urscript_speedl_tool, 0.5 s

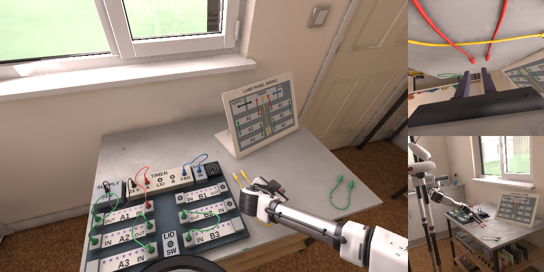R 272 608 356, 64 57 52, -63 0 78, 26. Base. Camera 656, 0 69 72, 100 0 0

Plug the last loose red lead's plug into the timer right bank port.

speedl(in_tool([0.003, -0.006, 0.012, 0.00, 0.00, 0.00]), a=5)
rq_move(196)
set_base([0.000, 0.000, 0.000])
